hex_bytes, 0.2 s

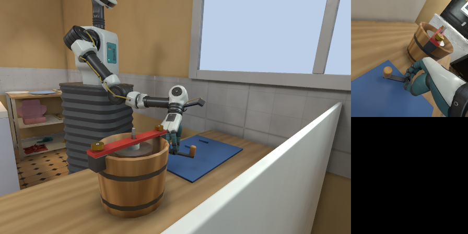R 11 290 684, 10 99 -7, -39 -3 -92, 15, tips 15 30 124, 24 58 125, 6 63 125, -10 40 59, -21 40 53. Base. Camera 366, 1 23 97, 100 -4 0

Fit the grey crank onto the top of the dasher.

86D7EB66781D7F9599FEE8018167F37FA7F47FA8008008008008008007FB80E7EF800800800
